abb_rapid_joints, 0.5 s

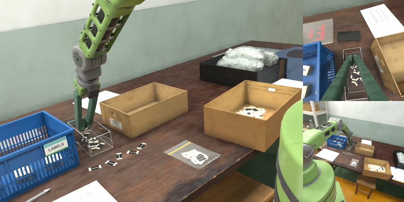R joints 45 80 50 -5 21 8, 697 -647 832, 33 -38 -86, -75 -66 0, 0. Torso joints 97. Camera 314 288 1282, 12 -92 -37, -99 -10 -9
MoveAbsJ [45.3,79.6,49.5,-4.9,20.6,7.8], vmax, fine, tool0;
g_MoveTo 0.0;
Set_torso [97.3];

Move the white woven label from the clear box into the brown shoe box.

MoveAbsJ [44.9,68.5,63.1,-6.2,18.5,9.4], vmax, fine, tool0;
g_MoveTo 4.6;
